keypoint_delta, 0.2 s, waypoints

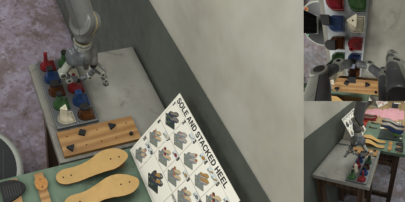R -112 1340 1281, -6 100 1, 93 6 36, 7, tips 0 -17 158, 30 103 173, 0 13 160, -30 96 175. Base. Camera 1437, 9 74 67, 99 -12 0

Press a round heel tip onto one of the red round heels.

R495489522507498476494498471t500504498i500505497m500492496r500500500 B500500500
